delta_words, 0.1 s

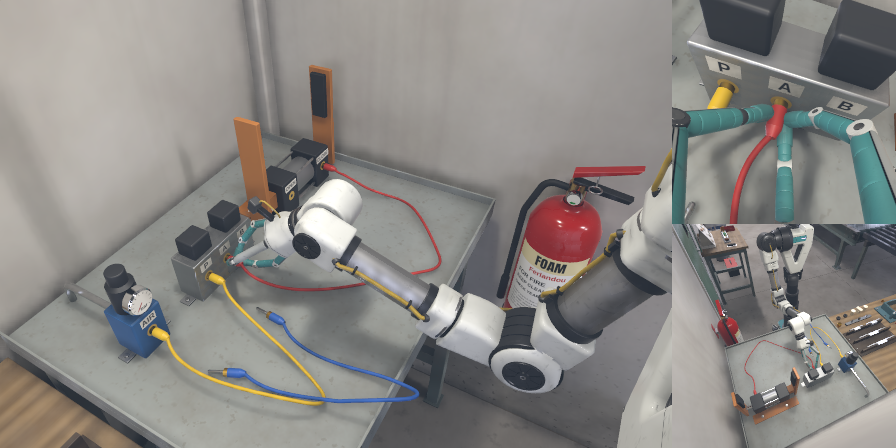R -216 712 732, -69 66 30, 56 23 80, 5, tips 0 -17 196, 1 4 199, -5 4 200. Base. Camera 763, -2 65 76, 100 2 0

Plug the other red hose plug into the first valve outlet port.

R right 2 down 1 away 1 tipaway 0 open 69t500537483i450468460m552469461 B500500500
